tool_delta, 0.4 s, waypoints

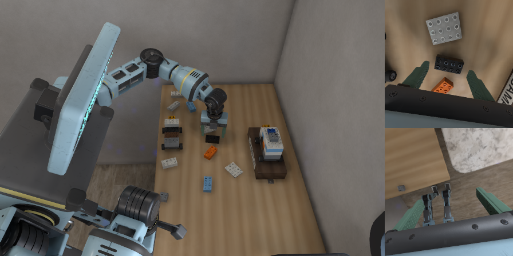R -108 771 295, 0 100 0, -6 0 -100, 110. L 94 1016 886, 0 100 0, 99 0 -12, 80. Base. Camera 1066, 0 74 67, 100 0 0

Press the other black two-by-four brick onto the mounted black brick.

R500500500 L500500529500500500500
